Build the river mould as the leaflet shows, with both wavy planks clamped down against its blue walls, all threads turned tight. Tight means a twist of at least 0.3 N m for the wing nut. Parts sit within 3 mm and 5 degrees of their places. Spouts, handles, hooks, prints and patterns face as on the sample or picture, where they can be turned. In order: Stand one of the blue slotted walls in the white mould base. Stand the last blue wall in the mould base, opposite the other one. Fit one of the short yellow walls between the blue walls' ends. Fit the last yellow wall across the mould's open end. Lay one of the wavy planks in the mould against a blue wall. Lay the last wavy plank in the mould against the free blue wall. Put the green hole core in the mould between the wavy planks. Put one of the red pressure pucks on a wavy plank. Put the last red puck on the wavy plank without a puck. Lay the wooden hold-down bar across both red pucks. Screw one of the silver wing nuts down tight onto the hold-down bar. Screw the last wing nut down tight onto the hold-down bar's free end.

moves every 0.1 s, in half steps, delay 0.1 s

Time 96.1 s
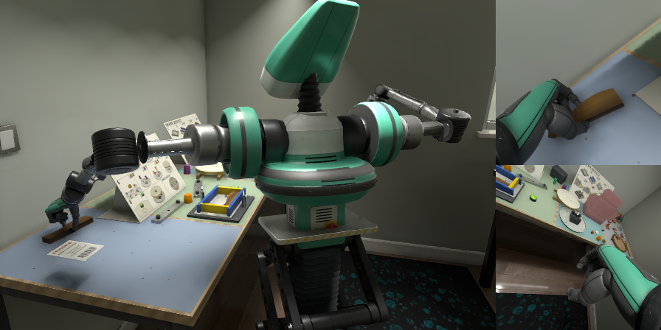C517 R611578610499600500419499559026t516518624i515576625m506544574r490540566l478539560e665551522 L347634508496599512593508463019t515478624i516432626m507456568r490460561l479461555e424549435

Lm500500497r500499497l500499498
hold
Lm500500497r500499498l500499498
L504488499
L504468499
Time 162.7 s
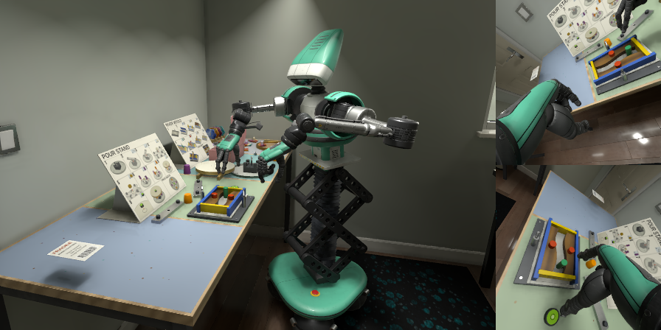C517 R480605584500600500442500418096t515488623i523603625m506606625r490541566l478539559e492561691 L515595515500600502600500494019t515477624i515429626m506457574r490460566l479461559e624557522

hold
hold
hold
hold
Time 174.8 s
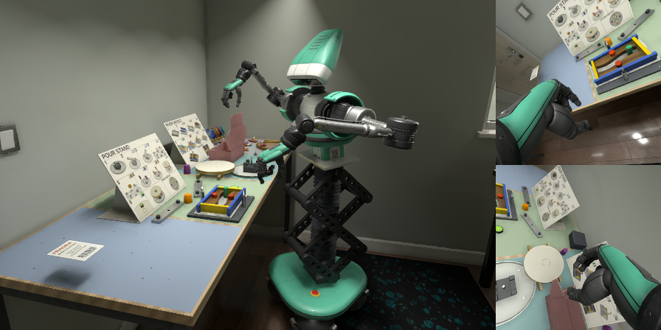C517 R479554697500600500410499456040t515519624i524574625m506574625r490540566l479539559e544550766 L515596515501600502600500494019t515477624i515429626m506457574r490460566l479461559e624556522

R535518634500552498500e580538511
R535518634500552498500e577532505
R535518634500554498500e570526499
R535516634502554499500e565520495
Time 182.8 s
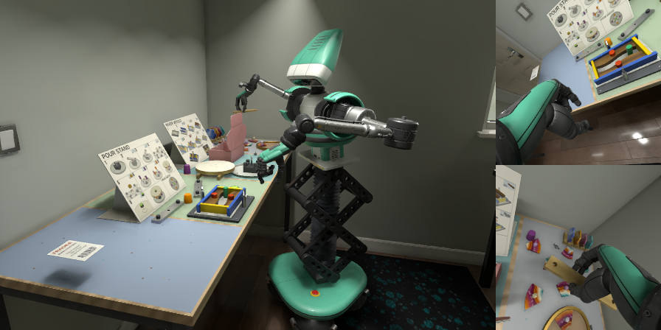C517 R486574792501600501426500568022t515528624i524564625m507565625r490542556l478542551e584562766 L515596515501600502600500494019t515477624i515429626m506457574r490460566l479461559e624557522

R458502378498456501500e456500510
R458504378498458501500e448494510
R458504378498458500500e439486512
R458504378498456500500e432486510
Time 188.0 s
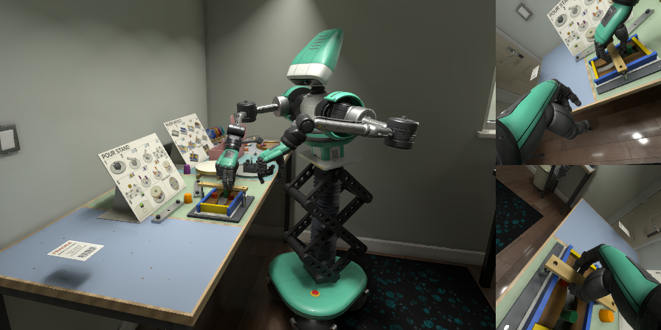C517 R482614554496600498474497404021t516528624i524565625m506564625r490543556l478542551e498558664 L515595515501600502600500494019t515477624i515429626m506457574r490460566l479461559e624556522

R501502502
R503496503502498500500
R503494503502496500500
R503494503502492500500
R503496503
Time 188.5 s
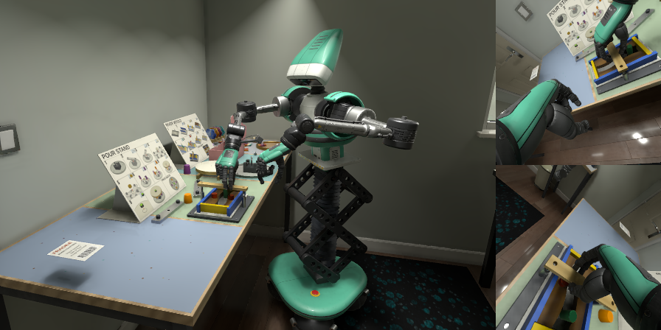C517 R482614554496600499475498403021t516528624i524565625m506564625r490543556l478542551e498558664 L515596515501600502600499494019t515477624i515429626m506457574r490460566l479461559e624557522

hold
hold
hold
R504496501
hold
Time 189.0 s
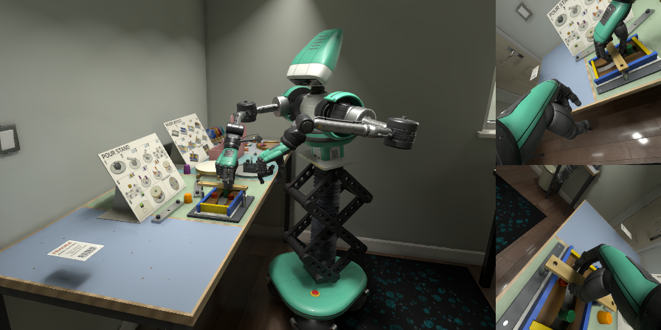C517 R482613554496600499478498403021t516528624i524565625m506564625r490543556l478542551e498558664 L515596515501600502600500494019t515477624i515429626m506457574r490460566l479461559e624556522

R504498501
R504504501
R504508501
R503508503
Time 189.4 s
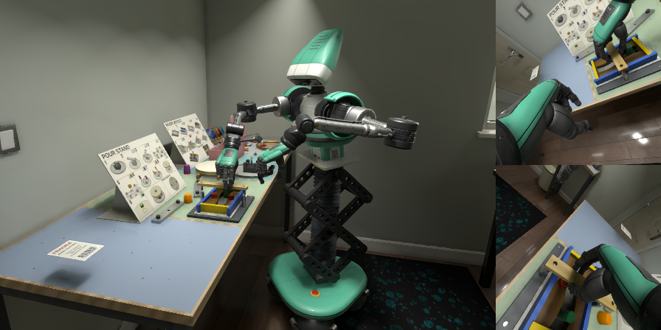C517 R482613554496600499478498403021t516528624i524565625m506564625r490543556l478542551e499558663 L515596515501600502600500494019t515477624i515429626m506457574r490460566l479461559e624556522

R503508503t500516496m499492497
R503510503
hold
hold
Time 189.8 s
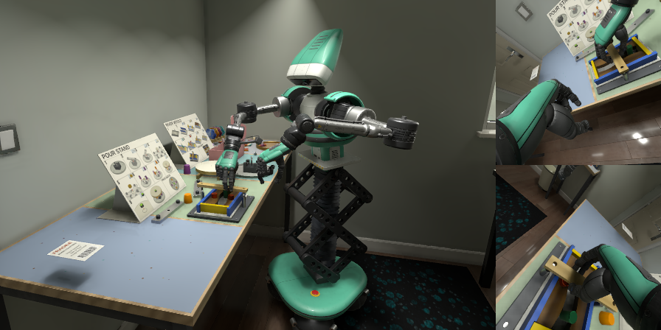C517 R482615554496600499478498403022t516528624i524565625m506564625r490543556l478542551e499559663 L515596515501600502600500494019t515477624i515429626m506457574r490460566l479461559e624556522

R503500503
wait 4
R505498503
hold
hold
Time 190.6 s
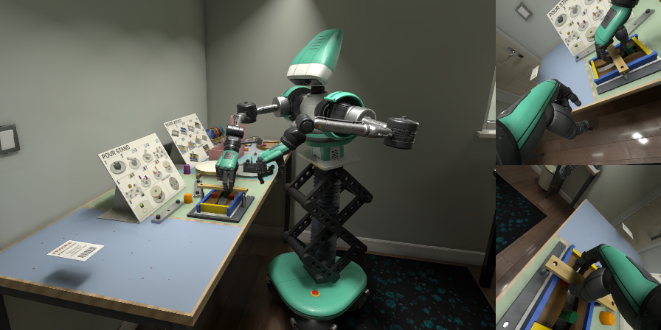C517 R482615554496600499478498403022t516528624i524565625m506564625r490543556l478542551e499559663 L515596515501600502600500494019t515477624i515429626m506457574r490460566l479461559e624556522

Rt500517495
hold
R501506502
R501516502502502500500
R503524503502502499500
R504524501
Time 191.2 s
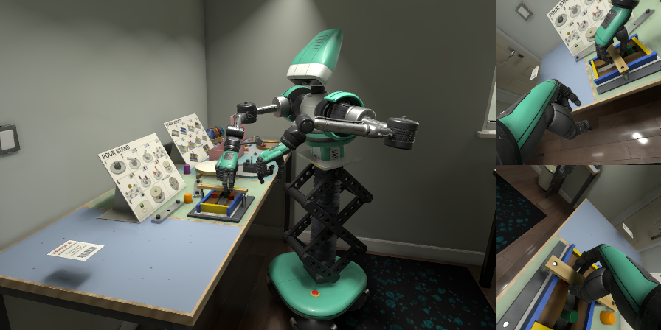C517 R482617554496600499477499403022t515528624i524565625m506564625r490543556l478542551e499560663 L515596515501600502600500494019t515477624i515429626m506457574r490460566l479461559e624556522

R504520501
R503514503
R503508503
hold
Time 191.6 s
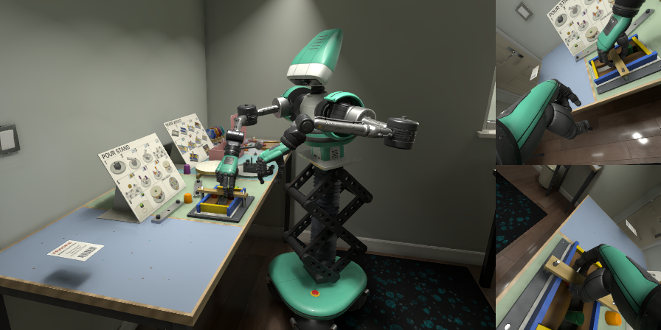C517 R482621554497600500477499403021t515528624i524565625m506564625r490543556l478542551e500562662 L515596515501600502600500494019t515477624i515429626m506457574r490460566l479461559e624556522

hold
R501484502
R501466502
R501456504498502500500
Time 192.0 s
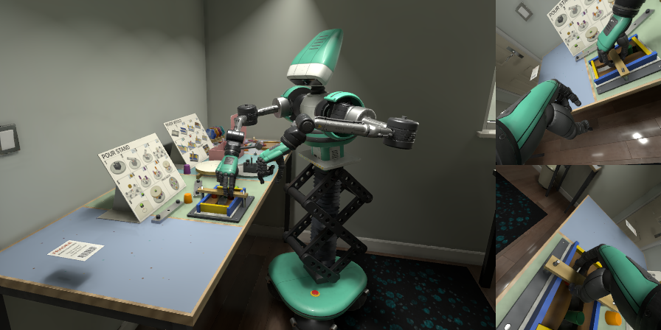C517 R482620554497600500477499403021t515528624i523565625m506564625r490543556l478542551e499561662 L515596515501600502600500494019t515477624i515429626m506457574r490460566l479461559e624556522

R503464505497502497500
R503480505
R503494503
hold
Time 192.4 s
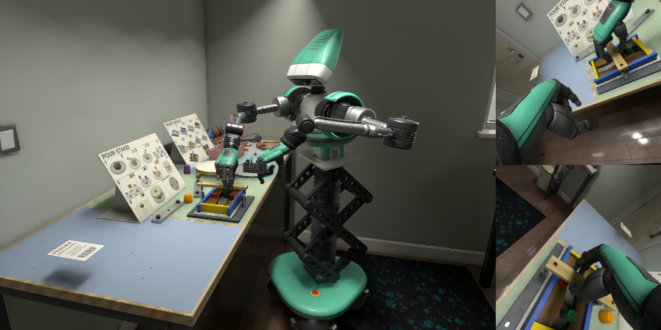C517 R482613554498600499476498403022t515528624i523565625m506564625r490543556l478542551e499559664 L515596515501600502600500494019t515477624i515429626m506457574r490460566l479461559e624556522

hold
R506498501501500502500
R506498499501502504500
R506502499501502504500
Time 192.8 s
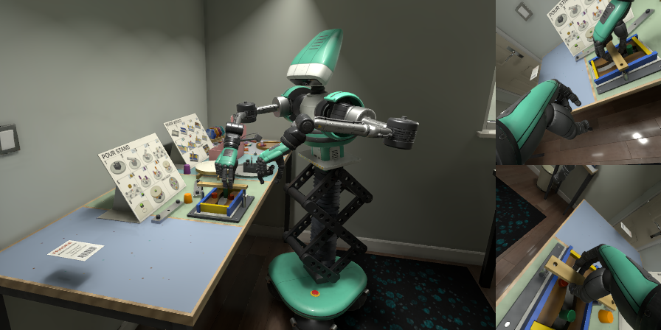C517 R482613554498600499476499403022t515528624i523565625m506564625r490543556l478542551e499559664 L515596515501600502600500494019t515477624i515429626m506457574r490460566l479461559e624556522

R504506501
R503508503
R503508503
R503510503
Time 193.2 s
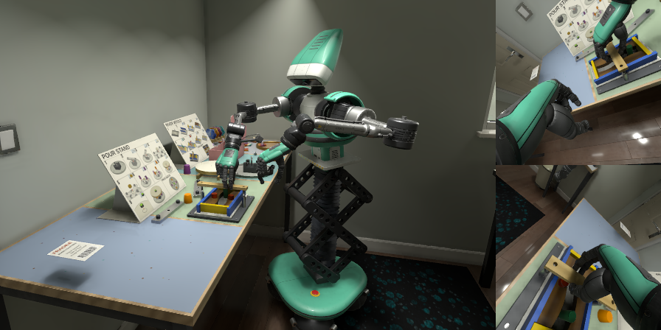C517 R482613554496600500475499403022t515528624i524565625m506564625r490543556l478542551e499559663 L515596515501600502600500494019t515477624i515429626m506457574r490460566l479461559e624556522

R503510503
hold
hold
hold
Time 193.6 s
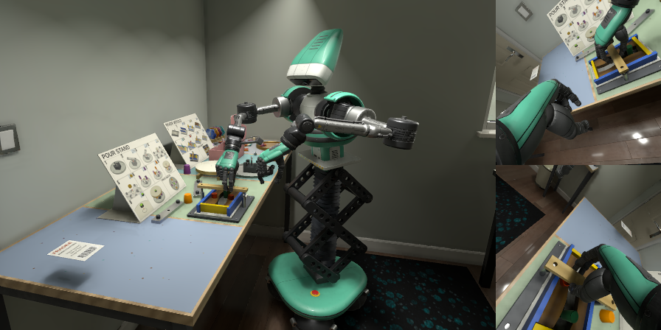C517 R482615554496600500475499403022t515528624i524565625m506564625r490543556l478542551e499560663 L515596515501600502600500494019t515477624i515429626m506457574r490460566l479461559e624556522

R503510503
R503520503
R503526503
R503522503
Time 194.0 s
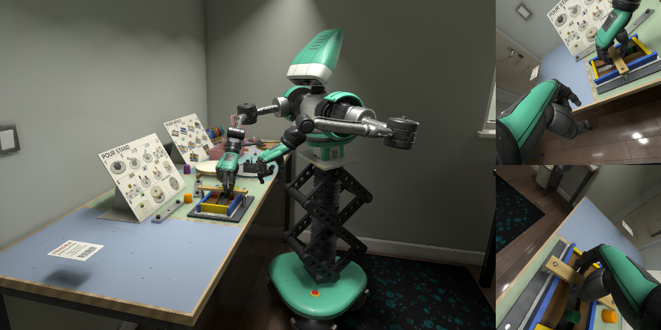C517 R482618554496600500475499403022t515528624i524565625m506564625r490543556l478542551e499561663 L515596515501600502600500494019t515477624i515429626m506457574r490460566l479461559e624556522

R503516503500500502500
R503512503
hold
hold
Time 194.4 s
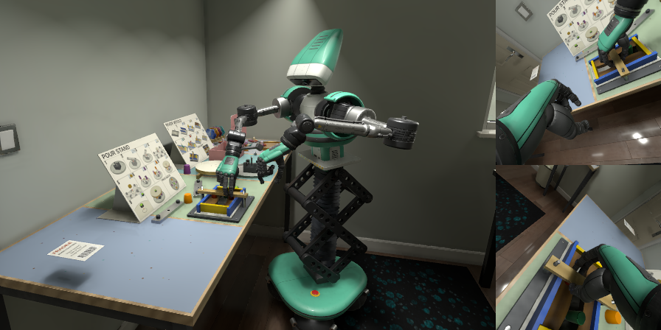C517 R482621554496600499475498403021t515528624i523565625m506564625r490543556l478542551e499562663 L515596515501600502600500494019t515477624i515429626m506457574r490460566l479461559e624556522

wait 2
Rt500512497i499494499m500494498
R503500503t500504499i500498499m500498499
Rt500499500i500501500m500501500
Rt500499500i500501500m500501500
Rt500498500i500502500m500502500
R503498503t500498500i500503500m500502500
R503484503t500495500i500506500m500506500r500499501l500499501
R501464506r500499502l501497503
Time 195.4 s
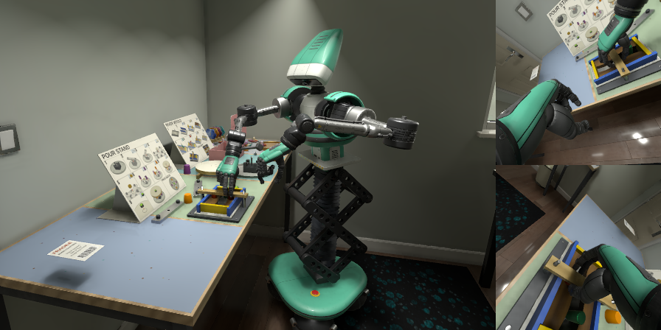C517 R482621554496600500475498403028t515525624i524568625m506568626r490543556l478542551e499562663 L515596515501600502600500494019t515477624i515429626m506457574r490460566l479461559e624556522

R495444528t500497500r500498506l501497504e487474521
R489432553r500499504l501499505e476468548
R478446579r500499507l500500503e472476571
R476466591l500500502e474490580
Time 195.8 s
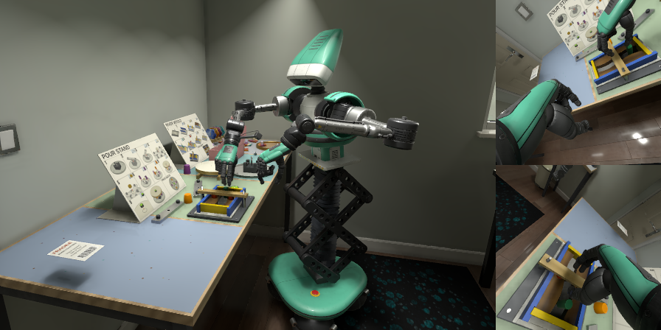C517 R480609561495600499475498403036t515521624i524572626m506572626r490541561l478539556e496557669 L515596515501600502600500494019t515477624i515429626m506457574r490460566l479461559e624557522

R478484581r500499503l500500502e483500570
R486494558r500500502e490504547
R495498530l501500502
hold
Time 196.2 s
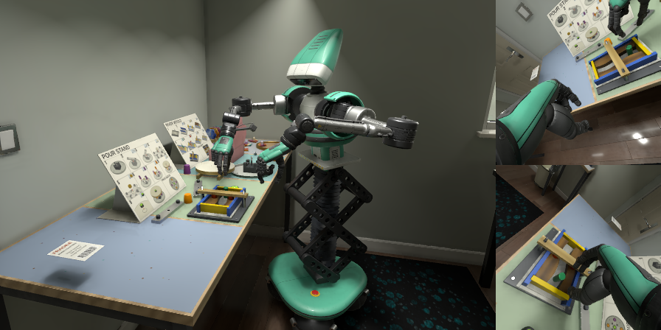C517 R476606575495600499475498403036t514521624i524572626m506572626r490540566l478539558e492554684 L515595515501600502600500494019t515477624i515429626m506457574r490460566l479461559e624556522

R504500501
Rl500500501
hold
Rt500497501i499505501m500496498
Rt500487502i497516502m499483486
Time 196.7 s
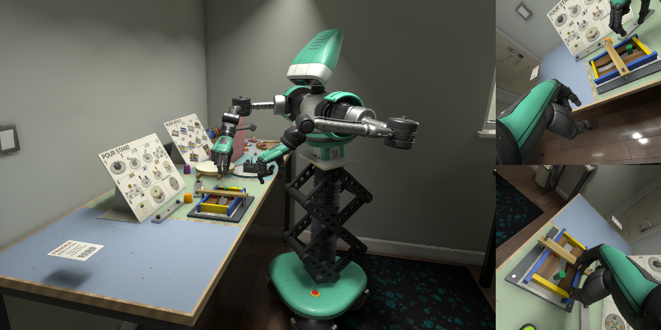C517 R476606576496600500475498403036t514521624i524572626m506572626r490540566l478539559e492554685 L515596515501600502600500494019t515477624i515429626m506457574r490460566l479461559e624556522

Rt501476500i496525500m499473469
Rt501472498i495527497m500476460
Rt500479497i494518496m501488467
hold
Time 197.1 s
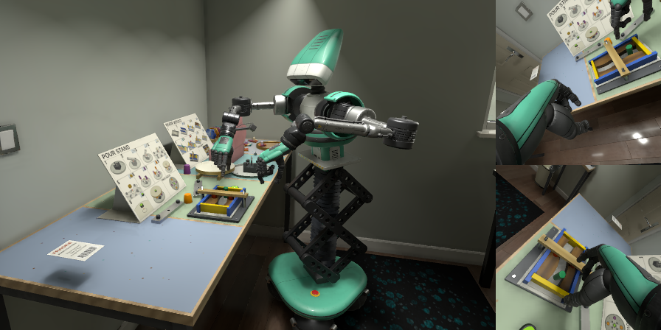C517 R476606576496600500475499403057t515499625i520597626m505546596r490540566l478539560e492554685 L515596515501600502600500494019t515477624i515429626m506457574r490460566l479461559e624556522

Rt500496499m501499493
Rm500501495
hold
hold
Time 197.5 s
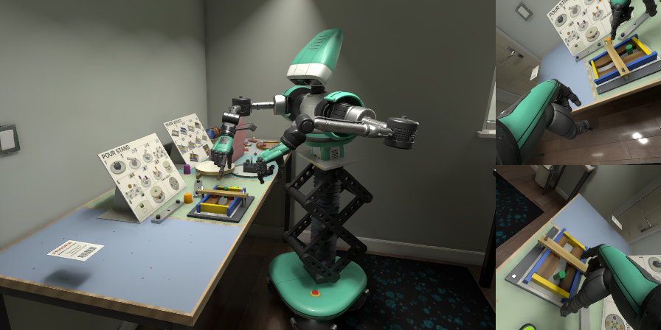C517 R476606576496600500475498403071t515488623i515606624m506542577r490540566l478539560e492554685 L515596515501600502600500494019t515477624i515429626m506457574r490460566l479461559e624556522

hold
B500499500
B495494500
B487484500
B481476500
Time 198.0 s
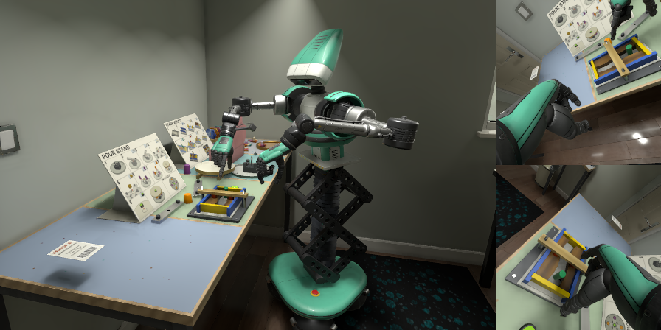C517 R476606576496600500475499403072t515488623i515606623m506544574r490540566l478539560e492554686 L515596515501600502600499494019t515477624i515429626m506457574r490460566l479461559e625556523

B480476500
B486483500
hold
hold
